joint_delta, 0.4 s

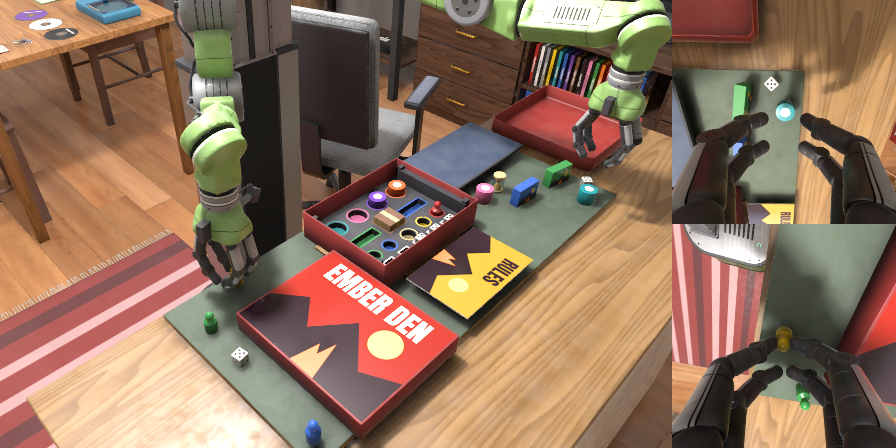R joints 35 -16 19 107 126 139 76, 330 -361 854, 1 -5 -100, 97 25 0, 10, tips 18 -13 147, 18 13 146, -18 10 145, -18 -9 145. L joints 11 32 38 27 138 119 -52, 638 331 929, 0 0 -100, 100 -1 0, 34, tips 18 25 147, 18 -25 147, -18 -25 146, -18 26 146. Torso joints 764. Base. Camera 969 -731 1546, -55 54 -63, 70 71 0

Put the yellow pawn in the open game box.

R442476573528412613470499t500500500i500500501m500504502r500496502 L500500500500500500500501t500500500i500499500m500500500r500500500 B500500500
